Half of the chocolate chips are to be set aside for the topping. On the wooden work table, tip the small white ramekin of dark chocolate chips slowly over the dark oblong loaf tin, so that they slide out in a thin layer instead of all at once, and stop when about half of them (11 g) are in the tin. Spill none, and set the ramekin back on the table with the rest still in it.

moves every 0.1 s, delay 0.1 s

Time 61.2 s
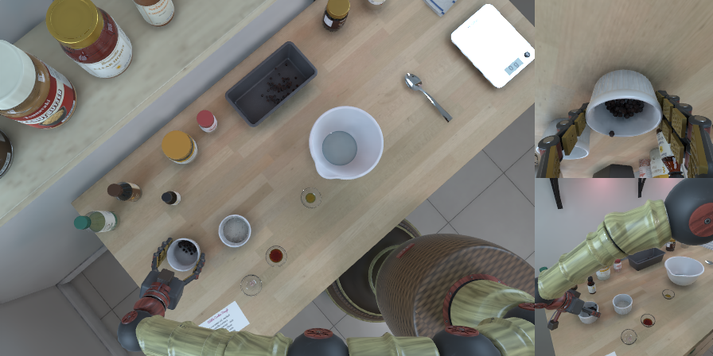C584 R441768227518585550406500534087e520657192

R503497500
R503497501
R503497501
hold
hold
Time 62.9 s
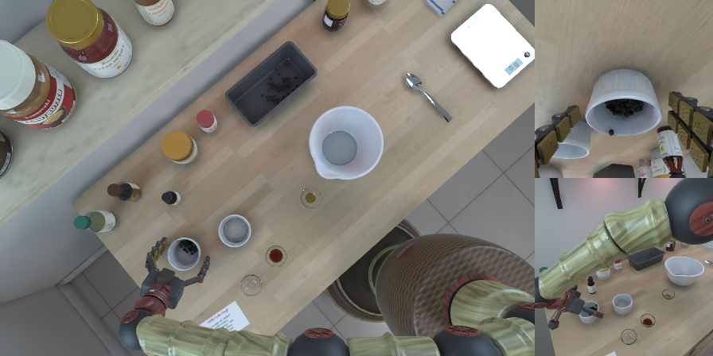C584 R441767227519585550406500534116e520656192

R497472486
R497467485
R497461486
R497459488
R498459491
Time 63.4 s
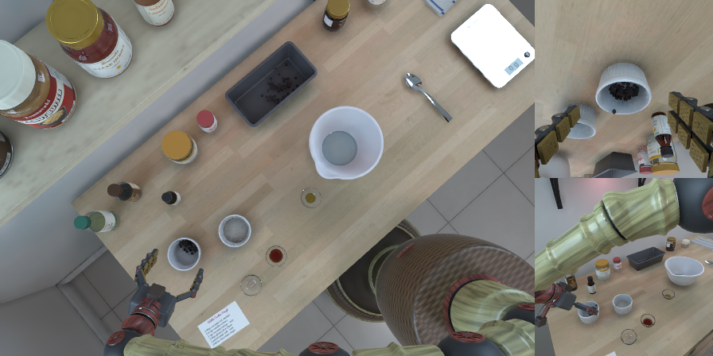C584 R438753220518585550406500534116e522649189

R500463494
R501466496
R501472497
R501478498
R501485498
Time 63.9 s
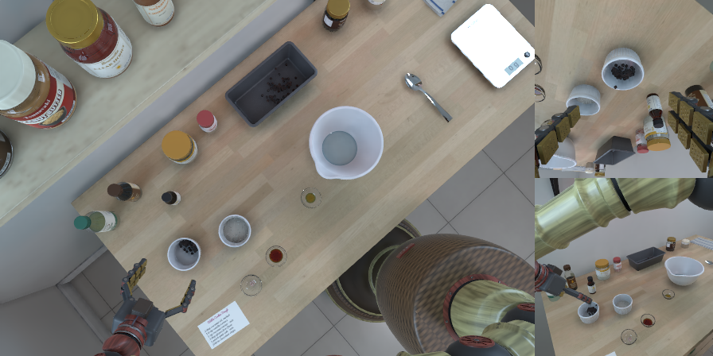C584 R437734216518585550406500534116e525641187

hold
R502497500
hold
hold
hold
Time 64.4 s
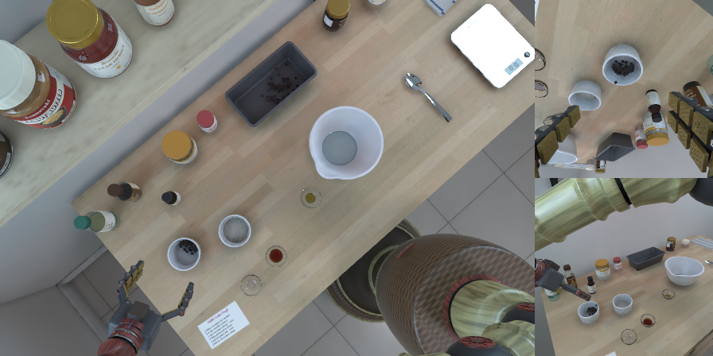C584 R437731216519585550406500534116e525640187

hold
hold
hold
hold
hold
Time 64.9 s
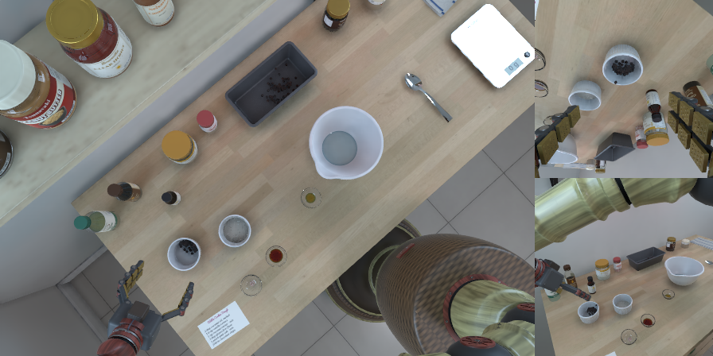C584 R437731216519585550406500534116e525640187

hold
hold
hold
hold
hold
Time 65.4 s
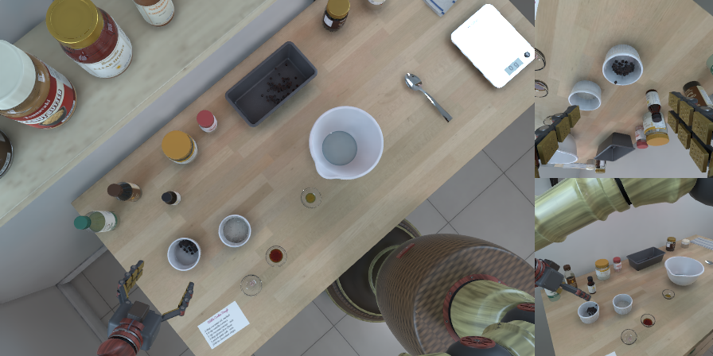C584 R437731216519585550406500534116e525640187

done
